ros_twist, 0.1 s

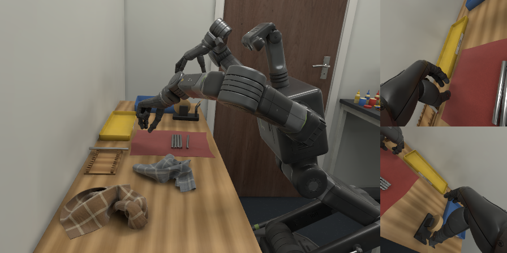R 413 -226 1024, 0 -17 -98, 100 0 0, 96, tips 15 -12 123, 21 106 124, 4 106 125, -13 107 122, -28 104 102. L 586 26 870, 27 1 -96, -68 72 -18, 15, tips 15 -32 124, 24 -62 125, 6 -62 125, -10 -40 66, -21 -39 60. Base. Camera 539 1079 1231, -10 -94 -32, -100 8 6

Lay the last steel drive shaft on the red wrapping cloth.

right_twist: {linear: {x: 0.000, y: 0.000, z: 0.000}, angular: {x: 0.00, y: 0.00, z: 0.00}}
right_gripper: {position: 0.096}
right_thumb: {thumb_x: 0.000, thumb_y: 0.000, thumb_z: 0.000}
right_index: {index_x: 0.000, index_y: 0.000, index_z: 0.000}
right_middle: {middle_x: 0.000, middle_y: 0.000, middle_z: 0.000}
right_ring: {ring_x: 0.000, ring_y: 0.000, ring_z: 0.000}
right_little: {little_x: 0.000, little_y: 0.000, little_z: 0.000}
left_twist: {linear: {x: 0.115, y: 0.023, z: 0.006}, angular: {x: -0.04, y: 0.02, z: -0.57}}
left_gripper: {position: 0.014}
left_thumb: {thumb_x: 0.000, thumb_y: 0.000, thumb_z: 0.000}
left_index: {index_x: 0.000, index_y: 0.000, index_z: 0.000}
left_middle: {middle_x: 0.000, middle_y: 0.000, middle_z: 0.000}
left_ring: {ring_x: 0.000, ring_y: 0.000, ring_z: 0.000}
left_little: {little_x: 0.000, little_y: 0.000, little_z: 0.000}
cmd_vel: {linear: {x: 0.000, y: 0.000}, angular: {z: 0.00}}
